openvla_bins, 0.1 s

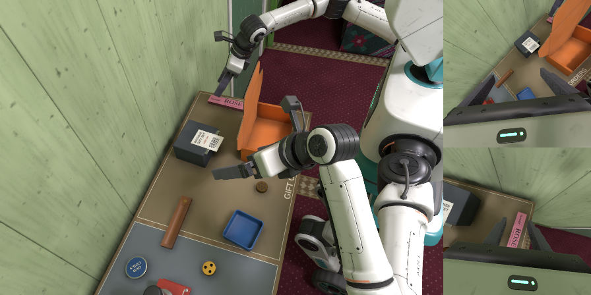R -6 -218 1079, -38 49 79, 18 -79 58, 58. L 46 34 693, -49 15 86, 79 -34 51, 128. Base. Camera 842, -4 -58 -81

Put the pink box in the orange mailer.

128 128 129 128 128 129 117 128 128 128 128 128 128 255 128 128 128
